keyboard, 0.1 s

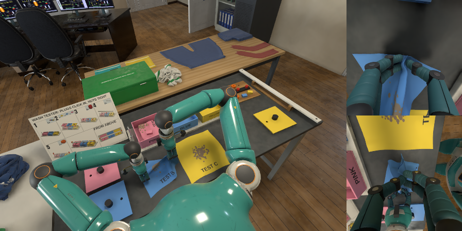R -76 707 444, 0 100 -1, 42 -1 -91, 0, tips 0 -4 142, 12 5 144, -12 4 144. L -222 834 405, 0 100 0, -46 0 89, 5, tips 0 11 143, 12 -11 145, -12 -12 145. Base. Camera 850, -6 71 70, 100 9 0

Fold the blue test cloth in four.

L> z9 thumb 0 1 0
